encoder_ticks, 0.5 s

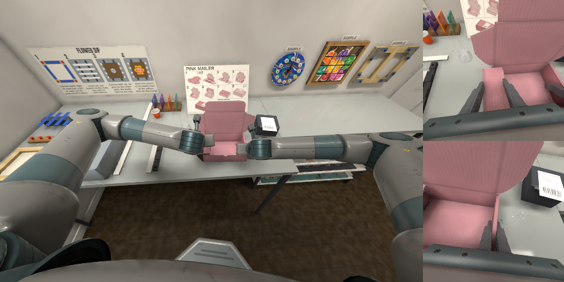R joints 74 35 -101 121 -151 77 -90, 619 -112 821, 62 7 -78, 12 -99 1, 9. L joints 74 32 -95 129 -151 94 -72, 591 102 882, 67 0 -74, 14 -98 12, 53. Torso joints 686. Base. Camera 128 9 1410, 67 7 -74, 11 -99 0
2890,2446,897,3422,326,2930,1022,9,2891,2414,968,3517,336,3116,1225,53,686,0,0,2048

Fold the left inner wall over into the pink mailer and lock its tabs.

2892,2443,897,3425,326,2938,1024,7,2916,2428,996,3515,418,3095,1199,52,686,0,0,2048
